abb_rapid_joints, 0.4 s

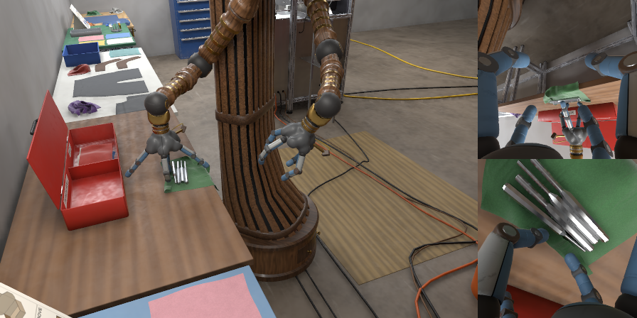R joints 9 -44 73 109 41 -92 -22, -133 -640 877, 0 0 -100, 61 -79 0, 45, tips 0 -32 179, 146 0 158, 0 32 179, -146 0 157. L joints -50 47 -39 46 63 -88 -138, 241 -474 932, -56 -12 -82, 71 -57 -40, 119, tips 0 70 179, 70 0 179, 0 -69 179, -69 0 179. Torso joints 531. Base. Camera 654 -1505 1599, -42 75 -51, 88 47 -3
T_ROB_R: MoveAbsJ [9.4,-43.6,72.6,108.9,41.3,-92.1,-21.5], vmax, fine, tool0;
T_ROB_R: g_MoveTo 44.8;
T_ROB_R: Set_thumb [0.0,-32.5,178.7];
T_ROB_R: Set_index [145.6,0.1,157.6];
T_ROB_R: Set_middle [-0.1,31.9,178.5];
T_ROB_R: Set_ring [-146.2,-0.1,157.4];
T_ROB_L: MoveAbsJ [-49.6,47.1,-39.4,46.4,62.5,-87.6,-138.2], vmax, fine, tool0;
T_ROB_L: g_MoveTo 119.4;
T_ROB_L: Set_thumb [0.0,69.6,178.7];
T_ROB_L: Set_index [69.6,0.1,178.5];
T_ROB_L: Set_middle [0.0,-69.3,178.6];
T_ROB_L: Set_ring [-69.2,0.0,178.6];
Set_torso [530.9];
Set_base [0.0,0.0,0.0];

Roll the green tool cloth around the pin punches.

T_ROB_R: g_MoveTo 51.7;
T_ROB_R: Set_thumb [0.0,-35.5,178.7];
T_ROB_R: Set_index [145.7,0.2,157.5];
T_ROB_R: Set_middle [-0.1,36.0,178.5];
T_ROB_R: Set_ring [-146.2,-0.1,157.0];
T_ROB_L: g_MoveTo 119.5;
T_ROB_L: Set_thumb [0.0,69.2,178.8];
T_ROB_L: Set_index [69.2,0.1,178.6];
T_ROB_L: Set_middle [0.0,-69.8,178.6];
T_ROB_L: Set_ring [-68.9,0.0,178.6];
Set_base [0.1,-0.1,0.0];
